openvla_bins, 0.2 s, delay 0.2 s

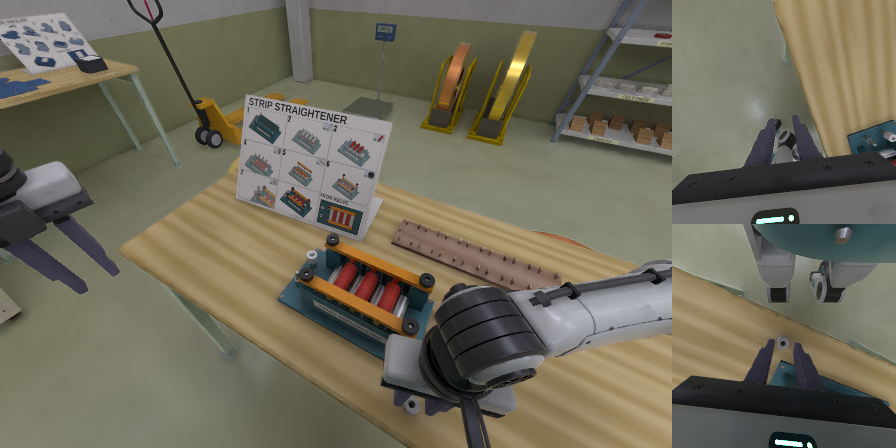R 120 269 393, 0 70 72, -97 -17 17, 36. L -373 79 397, 1 70 72, 68 -53 51, 32. Base. Camera 517, 0 -70 -72

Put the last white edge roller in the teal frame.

128 128 128 128 128 128 72 128 128 128 128 128 128 63 128 128 128
